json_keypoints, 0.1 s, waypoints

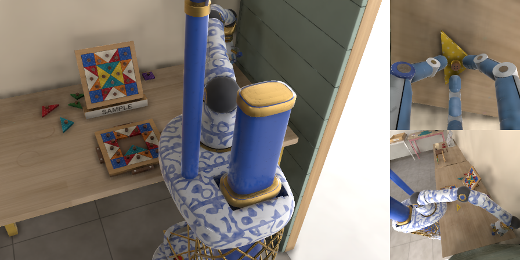R 607 -290 29, -1 2 -100, 19 98 2, 26, tips 0 -21 146, 18 10 146, -18 10 146. Base. Camera -840 502 1107, 68 -31 -67, -39 -92 4
{"arm": {"points": [607.6, -293.3, 148.6, 602.4, -312.9, 28.2, 611.2, -268.1, 29.2], "thumb": [0.0, -20.7, 146.2], "index": [18.0, 10.4, 146.3], "middle": [-18.3, 10.4, 146.3]}, "base": [0.0, 0.0, 0.000]}

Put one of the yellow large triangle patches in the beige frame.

{"arm": {"points": [607.3, -293.5, 144.4, 603.6, -307.1, 24.0, 610.2, -274.0, 24.8], "thumb": [0.0, -14.5, 146.2], "index": [12.1, 7.4, 146.4], "middle": [-12.4, 7.4, 146.3]}, "base": [0.0, -0.1, 0.000]}
